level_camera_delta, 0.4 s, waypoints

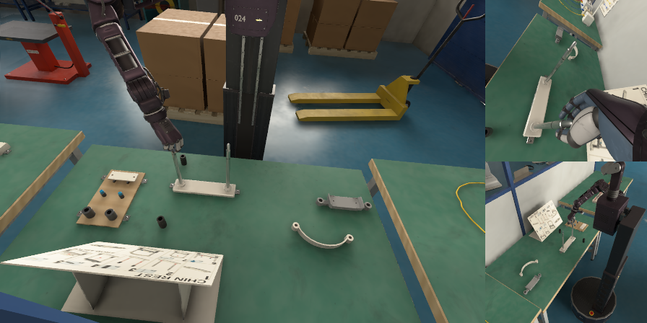R -208 511 529, -21 97 14, 81 25 -52, 10, tips 12 26 104, 20 53 104, 4 45 102, -8 36 47, -18 35 43. Base. Camera 741, 4 73 68, 100 -6 0

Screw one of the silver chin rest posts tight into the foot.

R501500502500499500513t501495500i500504501m501512504r500498507l500499504 B500501500
